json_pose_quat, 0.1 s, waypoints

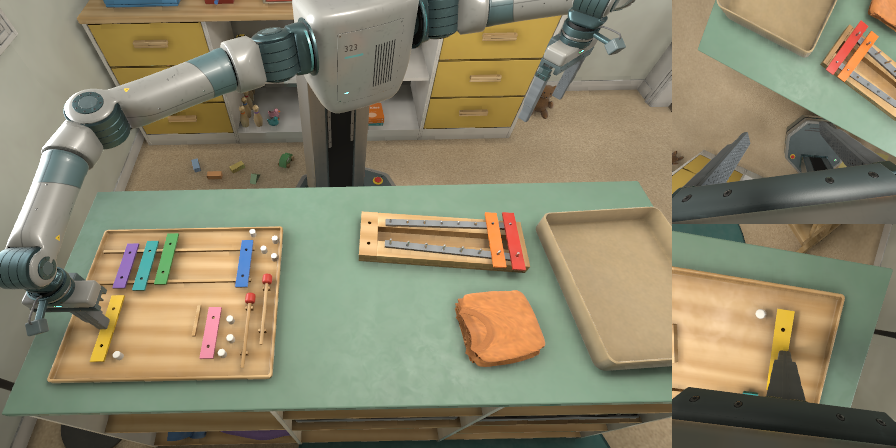R 450 -824 812, 0 0 -100, -38 -92 0, 0. L 431 332 1026, 0 0 -100, 24 -97 0, 128. Base. Camera 960 -454 1658, -53 22 -82, 40 92 -1
{"right": {"position": [0.450, -0.824, 0.812], "rotation": [0.000, 0.981, -0.195, 0.001], "gripper": 0.000}, "left": {"position": [0.431, 0.332, 1.026], "rotation": [0.000, 0.993, 0.121, 0.002], "gripper": 0.128}, "base": [0.000, 0.000, 0.000]}

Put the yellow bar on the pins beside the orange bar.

{"right": {"position": [0.449, -0.826, 0.814], "rotation": [0.002, 0.980, -0.200, -0.001], "gripper": 0.001}, "left": {"position": [0.431, 0.331, 1.027], "rotation": [0.001, 0.993, 0.116, 0.002]}, "base": [0.000, 0.000, -0.001]}
